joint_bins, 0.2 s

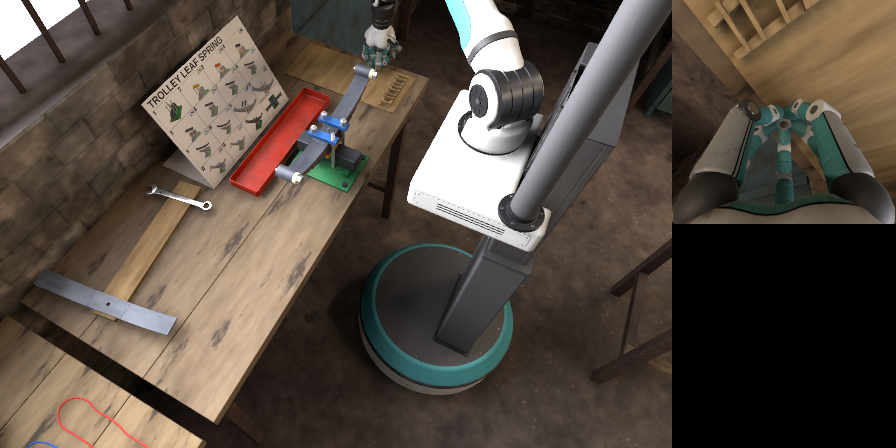R joints 44 63 74 0 43 -49, 519 -442 877, 0 0 -100, 100 9 0, 14, tips 0 -14 146, 14 -5 146, 9 12 145, -8 12 145, -13 -4 146. Torso joints 810. Base. Camera 30 793 1923, 25 -47 -85, -88 -47 0

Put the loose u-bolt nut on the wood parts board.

128 130 127 128 127 128 0 128 128 128 128 128 128 128 128 128 128 128 128 128 128 128 128 128 128 128
